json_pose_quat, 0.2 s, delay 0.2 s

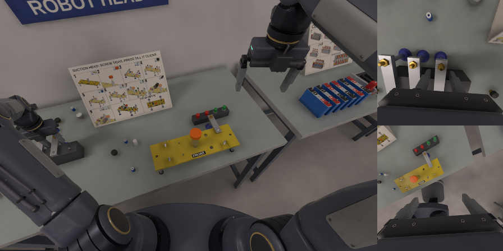R 406 -181 1286, 0 0 -100, 0 -100 0, 110. L 419 600 938, 0 -1 -100, 37 -93 0, 46. Base. Head 1 54. Camera 46 3 1595, 59 1 -81, 3 -100 0
{"right": {"position": [0.406, -0.181, 1.286], "rotation": [0.000, 1.000, 0.000, -0.001], "gripper": 0.110}, "left": {"position": [0.419, 0.600, 0.938], "rotation": [0.003, 0.982, 0.186, -0.003], "gripper": 0.046}, "base": [0.000, 0.000, 0.000], "head": [0.026, 0.938]}

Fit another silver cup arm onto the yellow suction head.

{"right": {"rotation": [0.000, 1.000, 0.000, 0.000]}, "left": {"rotation": [-0.001, 0.982, 0.186, -0.003], "gripper": 0.000}}
